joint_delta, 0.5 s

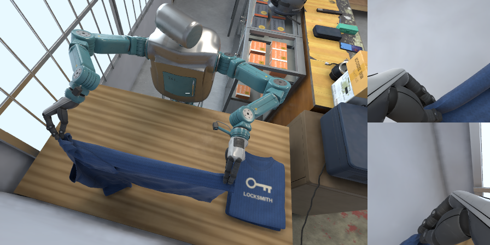R joints 137 38 -108 81 58 -73 136, 720 -292 429, 78 26 -57, 32 -95 1, 0, tips 11 40 125, 21 47 125, 1 51 125. L joints 124 54 -95 93 29 -42 70, 721 300 430, 79 0 -61, -61 0 -79, 2, tips 17 -34 125, 22 -51 126, 7 -51 126. Torso joints 225. Base. Camera 897 173 1045, -48 -8 -87, -24 97 4

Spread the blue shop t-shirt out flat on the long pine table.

R501561509601614403457500t509541477i496475485m503489493 L535561472613686393407498t504458477i496529484m498514492 T503 B500500500
